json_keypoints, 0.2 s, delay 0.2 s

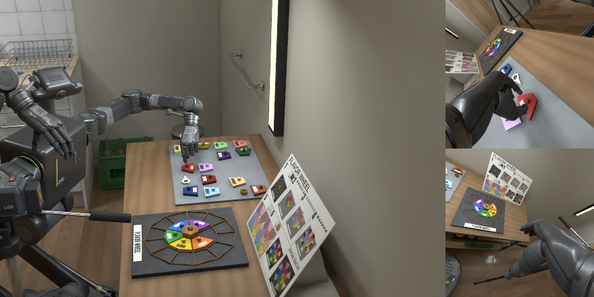R 265 -273 394, -1 1 -100, 100 0 -1, 96, tips 15 -12 123, 21 106 124, 4 106 125, -13 107 122, -28 104 102. L 406 396 64, 0 0 -100, -16 99 0, 14, tips 15 -26 124, 15 -67 125, 6 -44 74, -10 -40 66, -22 -39 60. Base. Camera 1082 -1360 997, -26 87 -43, 96 28 -1
{"right": {"points": [265.9, -273.6, 514.4, 207.1, -273.0, 394.8, 323.1, -272.9, 394.0], "thumb": [15.0, -12.0, 123.1], "index": [21.1, 105.7, 124.2], "middle": [4.0, 106.3, 125.3], "ring": [-12.5, 106.7, 121.6], "little": [-28.2, 104.4, 102.2]}, "left": {"points": [406.3, 396.2, 183.8, 403.5, 412.8, 63.8, 408.8, 379.2, 63.8], "thumb": [15.4, -26.5, 124.1], "index": [15.2, -67.3, 125.2], "middle": [6.1, -43.6, 73.7], "ring": [-10.2, -40.1, 65.9], "little": [-21.5, -39.5, 59.5]}, "base": [0.0, 0.0, 0.000]}

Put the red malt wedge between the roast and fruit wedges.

{"right": {"points": [266.0, -273.6, 514.3, 207.2, -273.0, 394.7, 323.2, -272.9, 393.9], "thumb": [14.9, -12.0, 123.1]}, "left": {"points": [408.3, 395.3, 160.4, 406.0, 408.4, 40.4, 410.1, 381.8, 40.4], "thumb": [14.5, -31.0, 124.1], "index": [15.3, -61.1, 125.3], "middle": [6.0, -43.8, 74.0], "ring": [-10.2, -40.0, 65.1], "little": [-21.3, -39.5, 59.7]}, "base": [-0.1, 0.0, 0.000]}
